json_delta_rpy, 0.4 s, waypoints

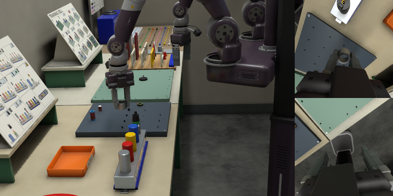R 352 -80 155, 0 0 -100, 0 -100 0, 94. L 383 367 102, 1 0 -100, 68 74 1, 34. Base. Camera -443 1526 648, 49 -80 -35, -86 -50 -6

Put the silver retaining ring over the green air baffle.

{"right": {"position": {"x": 0.0, "y": 0.0, "z": 0.1}}, "left": {"position": {"x": -49.4, "y": 31.7, "z": 24.3}, "rotation": {"roll": 0.0, "pitch": 0.5, "yaw": 40.4}, "grip": 0.00}, "base": {"forward": 0.1, "left": 0.0, "turn_left": 0.0}}
